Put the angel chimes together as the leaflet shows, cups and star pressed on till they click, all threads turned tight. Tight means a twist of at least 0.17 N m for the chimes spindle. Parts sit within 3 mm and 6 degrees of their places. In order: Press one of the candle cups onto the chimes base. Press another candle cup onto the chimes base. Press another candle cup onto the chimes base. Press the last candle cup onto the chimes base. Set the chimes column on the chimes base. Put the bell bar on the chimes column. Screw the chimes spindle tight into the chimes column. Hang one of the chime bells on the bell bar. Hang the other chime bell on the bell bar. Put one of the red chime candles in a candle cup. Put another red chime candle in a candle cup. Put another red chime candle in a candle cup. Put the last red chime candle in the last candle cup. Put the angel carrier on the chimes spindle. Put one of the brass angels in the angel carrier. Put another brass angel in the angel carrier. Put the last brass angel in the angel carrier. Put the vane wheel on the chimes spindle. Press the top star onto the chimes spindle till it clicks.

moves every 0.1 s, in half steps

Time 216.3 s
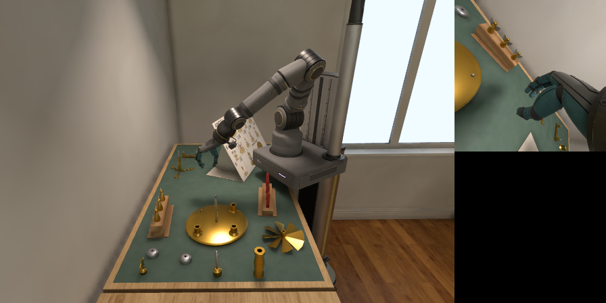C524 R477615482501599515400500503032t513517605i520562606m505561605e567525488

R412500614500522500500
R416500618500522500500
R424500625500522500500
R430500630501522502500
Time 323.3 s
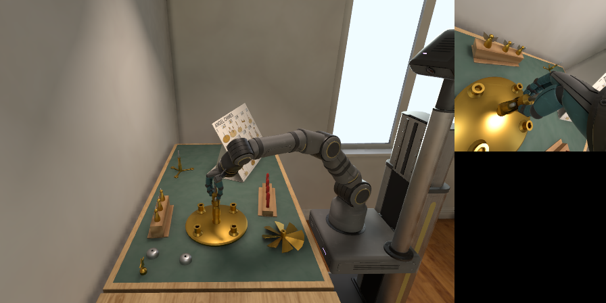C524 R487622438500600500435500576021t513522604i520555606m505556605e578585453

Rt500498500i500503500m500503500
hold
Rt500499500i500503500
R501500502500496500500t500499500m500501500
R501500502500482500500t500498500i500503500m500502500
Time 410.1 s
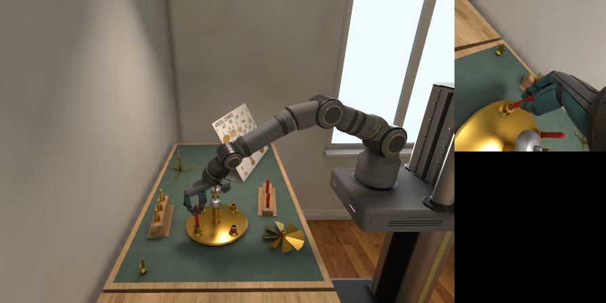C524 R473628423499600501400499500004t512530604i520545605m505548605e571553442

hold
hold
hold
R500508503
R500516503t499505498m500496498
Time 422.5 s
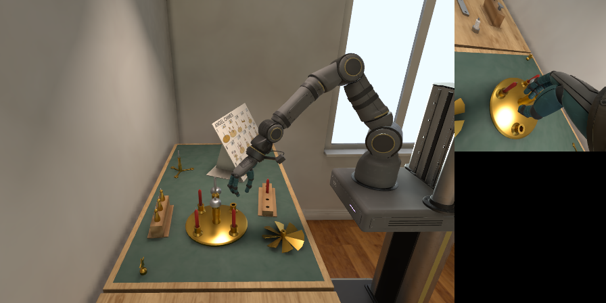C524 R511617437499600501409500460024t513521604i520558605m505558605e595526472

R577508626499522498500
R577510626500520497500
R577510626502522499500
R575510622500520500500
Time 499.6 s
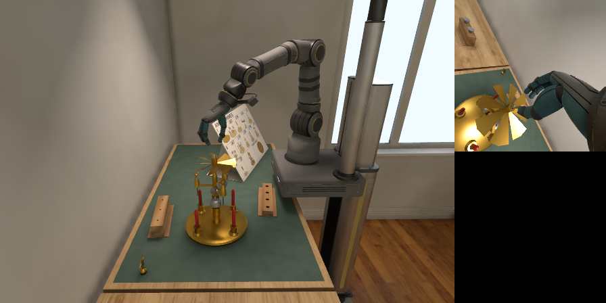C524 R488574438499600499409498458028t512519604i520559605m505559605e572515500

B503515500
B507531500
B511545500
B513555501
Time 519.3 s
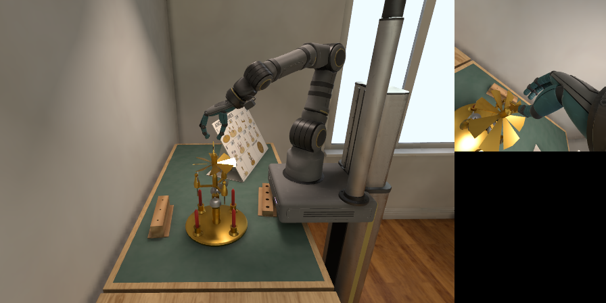C524 R487570438487599500402487512022t513522605i520556605m506556605e583518483

R497514503500502500500t500501500i500499500m500499500
hold
Ri500501500m500501500
hold
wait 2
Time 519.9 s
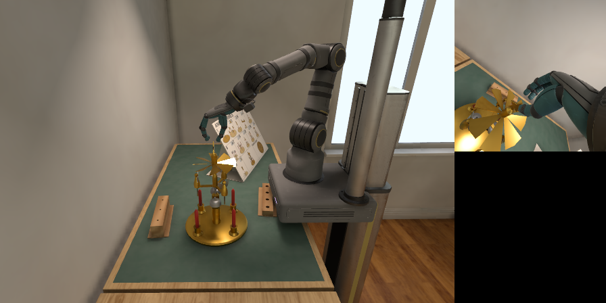C524 R487571438487599500402487513020t513523605i520556605m506556605e583518482

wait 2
R498518501
R498536501
R498546501
R498540501
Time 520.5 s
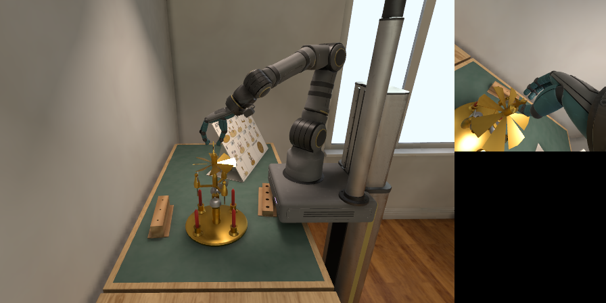C524 R487576438487599500402487513020t513523605i520556605m506556605e583518482

R498526501
hold
hold
Rt500503500i500498500m500498500
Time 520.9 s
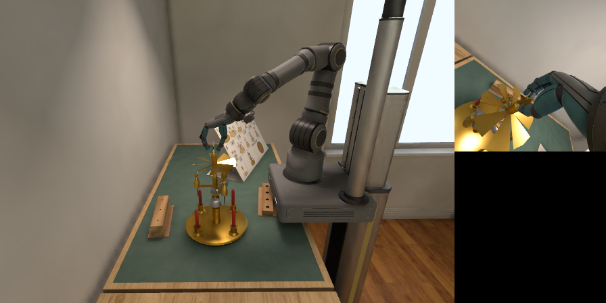C524 R487579438487599500402487513020t513523605i520556605m506556605e582518481

Rt500505500i500495500m500496500
Rt500505500
Rt500505500i500495500m500496500
Rt500505500i500495500m500496500
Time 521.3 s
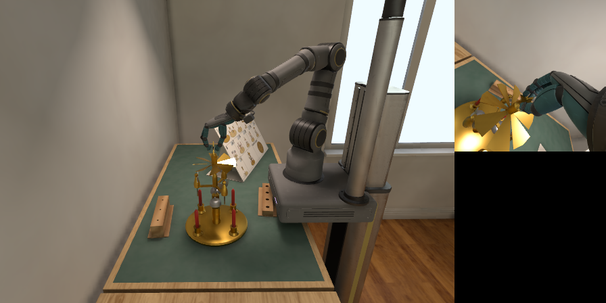C524 R487579438487599500402487513011t513528605i520551605m506552605e582518481

Rt500505500i500495500m500496500
Rt500505500i500495500m500496500
Rt500505500i500495500m500496500
Ri500495500m500495500
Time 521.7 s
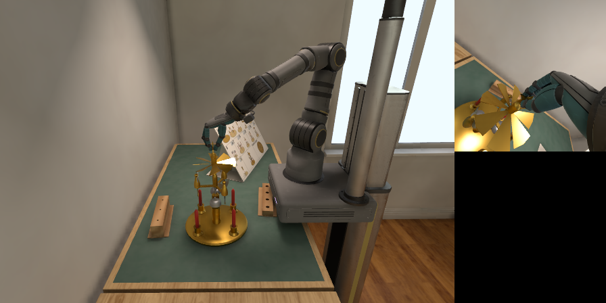C524 R487579438487599500402487513001t513533605i520545606m506547605e582518481

Rt500503499i499498499m500499500
Rt501508497i499497498m499498498
Rt501512495i498496497m499497497
Rm499496498
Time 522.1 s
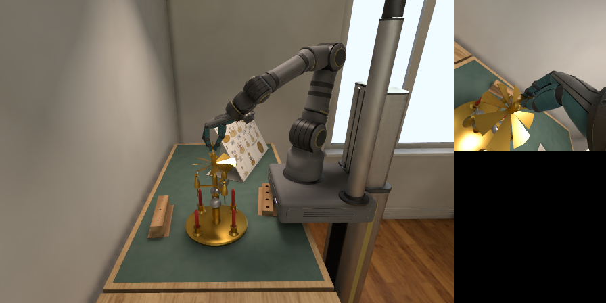C524 R487579438487599500402487513000t513534604i520545605m505547605e582518481

Ri499494498m500495498
hold
hold
R500498503500504500500i498494498
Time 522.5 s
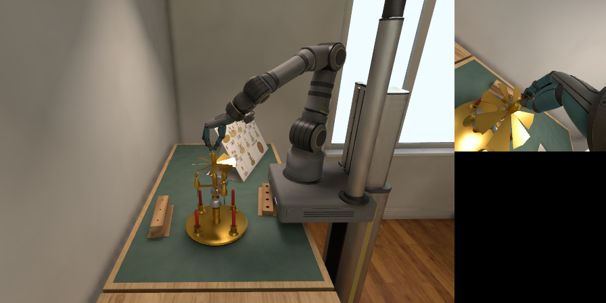C524 R487579438487599500402487513000t513534604i521544605m506547605e582518481

R501498502500506500500
R500498500500506500500
Rt501508497i499496498m499496498
Rt500503499i500499499m500499499
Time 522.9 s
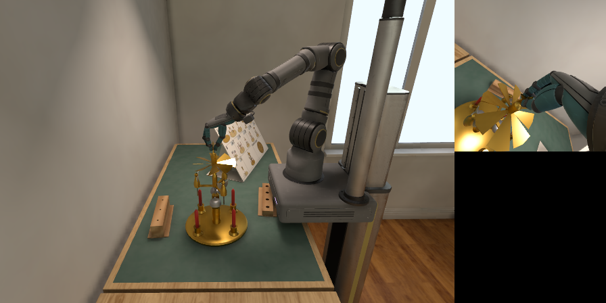C524 R487579438487599500402487516000t512534604i520544605m505546605e582518480

Rt500499500i500501500m500501500
Rt500499500i500501500m500502500
Rt500498500i500502500m500502500
Rt500498500i500502500m500503500
Rt500495500i500507500m500506500
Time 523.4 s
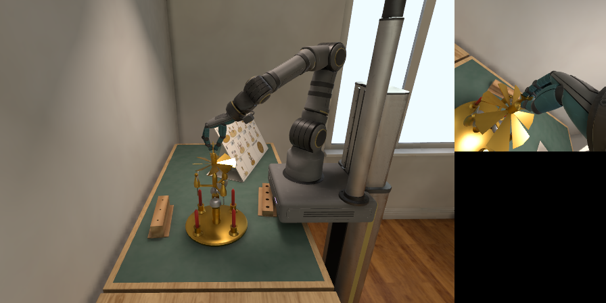C524 R487579438487599500402487516004t512531604i520547605m505549605e582518480

Rt500492500i500509500m500507500
Rm500505500
hold
hold
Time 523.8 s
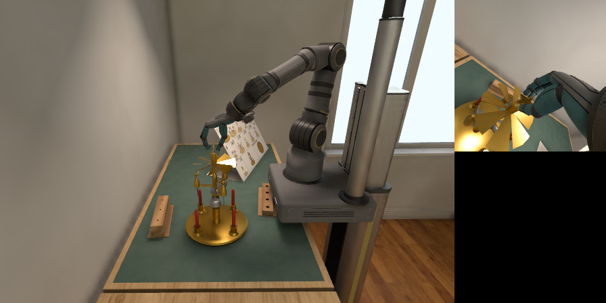C524 R487579438487599500402487516019t512524604i520555605m506556605e582518480

Rt501499500
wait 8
R500484503
R500466503
R502440499e504504517
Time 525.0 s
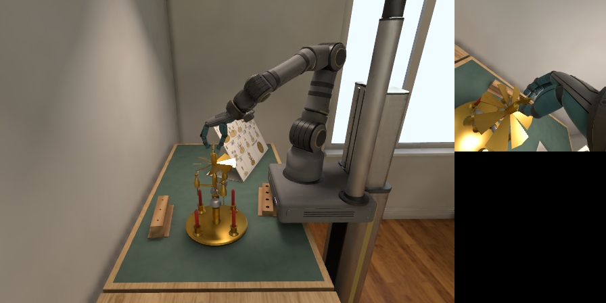C524 R487577438487599500402487516020t513523604i520556605m506556605e583518481

R509424492t500497500i500503500m500503500e504504520
R531422475t500491500i500508500m500508500
R556430454t500486500i500513500m500513500
R576446438t500483500i500516500m500516500
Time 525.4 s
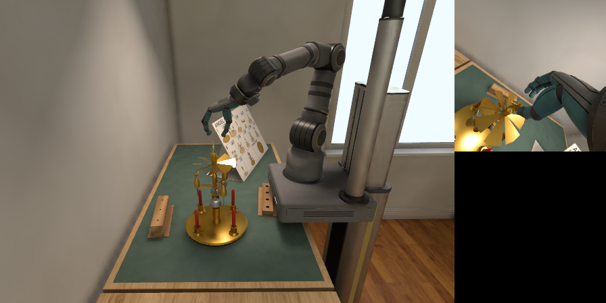C524 R491565435487599500402487516035t513516605i520563605m506564605e584519484

R581460431i500512500m500512500
R578474434
R567488443
R549508459
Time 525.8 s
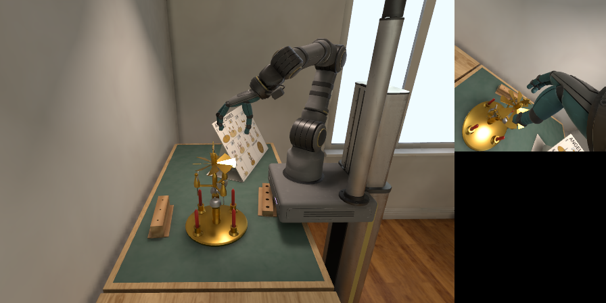C524 R504559424486599500402486516059t513504605i520575606m506575605e585519484

R529526476
R512528490
hold
hold
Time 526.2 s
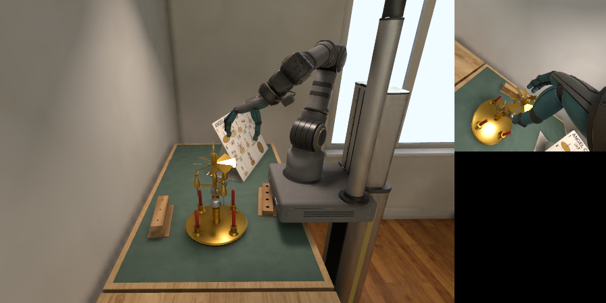C524 R509563420486599500402487516060t513503604i520575605m506575605e585519484

hold
hold
hold
hold
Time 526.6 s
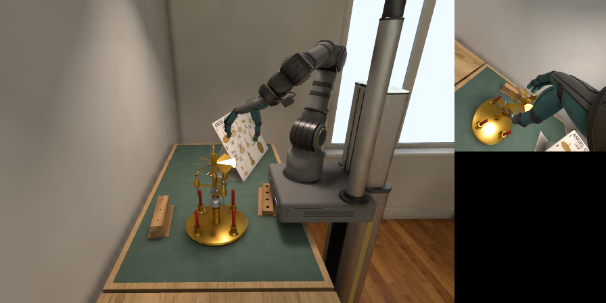C524 R509563420487599500402487516060t513503604i520575605m506575605e585519484

hold
hold
hold
hold
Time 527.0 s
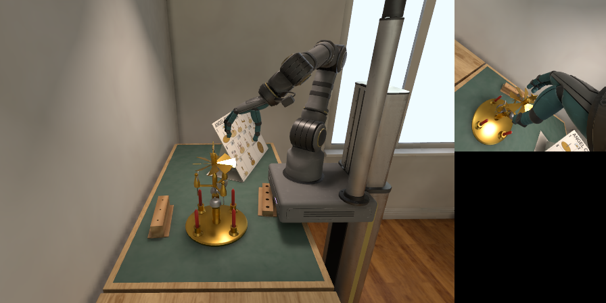C524 R509563420487599500402487516060t513503604i520575605m506575605e585519484

done
